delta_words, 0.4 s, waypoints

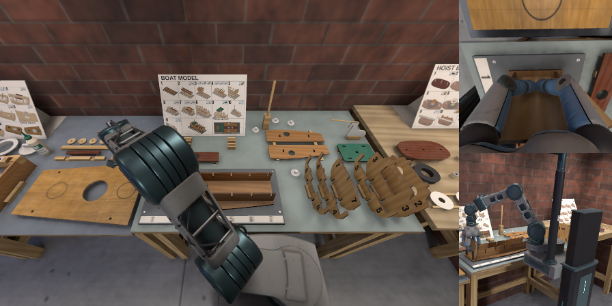R -293 625 347, 2 100 3, 72 -3 70, 7, tips 0 -12 156, 13 0 157, 0 14 157, -15 0 157. Base. Head 0 52. Camera 665, 0 78 62, 100 0 0

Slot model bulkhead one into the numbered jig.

R down 1 tipaway 0 open 14t500491500i508500500m500508500r492500500 B500500500 E502500
